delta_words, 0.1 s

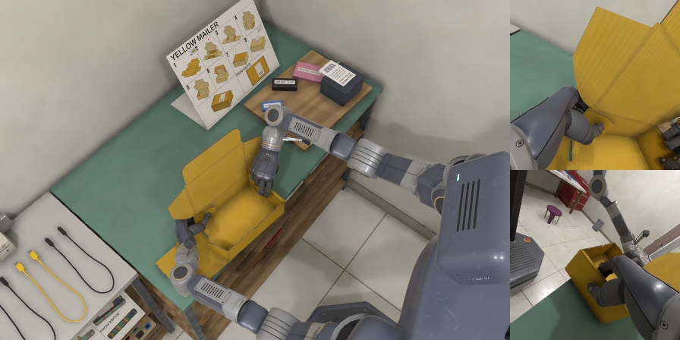R 36 1210 685, -8 98 -21, -30 -22 -93, 1, tips 22 48 120, 22 67 125, 6 60 122, -10 43 56, -22 42 51. L -162 1207 601, 57 33 75, 80 0 -60, 4, tips 15 -30 123, 21 -48 125, 5 -49 124, -12 -52 120, -27 -54 109. Base. Camera 2039, 0 85 53, 100 0 0

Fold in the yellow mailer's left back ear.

R right 2 down 10 cw 4 tipright 1 close 1t499528482i498476492m499488494r500500500l500499500 L right 4 down 1 near 5 ccw 1 close 4t502478492i498520490m500507497r500501500l500500500 B500500500
